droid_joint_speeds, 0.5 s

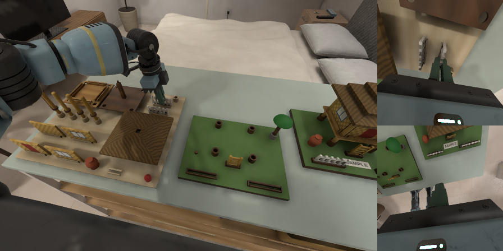R joints 13 129 28 111 128 -84 34, 422 -351 279, 0 -1 -100, -1 -100 1, 0. L joints 118 30 -99 66 -79 77 -56, 633 208 42, 0 -14 -99, 100 -1 0, 5. Torso joints 387. Base. Head 12 51. Camera 196 15 464, 61 13 -78, 20 -98 0

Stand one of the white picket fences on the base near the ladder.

[0.00, 0.00, 0.00, 0.00, 0.00, 0.00, 0.00, 1.00, 0.15, 0.01, 0.05, 0.30, 0.02, 0.10, 0.30, 1.00, 0.000, 0.000, 0.000, 0.000, 0.00, 0.00]
